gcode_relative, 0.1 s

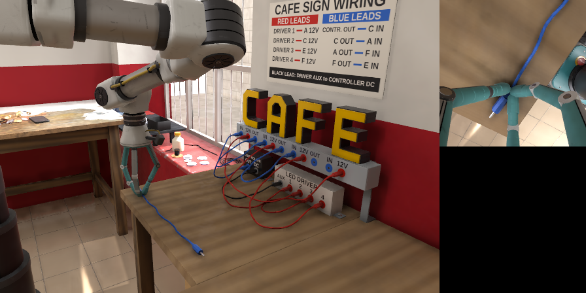R 370 55 12, 0 0 -100, -100 3 0, 0, tips 0 -10 199, 2 2 199, -5 4 197. Base. Camera 54 -809 433, 54 78 -30, 82 -57 0

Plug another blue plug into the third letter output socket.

G91 G1 X0.0 Y0.0 Z0.0 A0.0 B0.0 C0.0 S20.0
M100 (thumb) 0.0 2.0 -1.5
M100 (index) -2.0 -1.0 -1.5
M100 (middle) 2.8 -0.9 -1.4
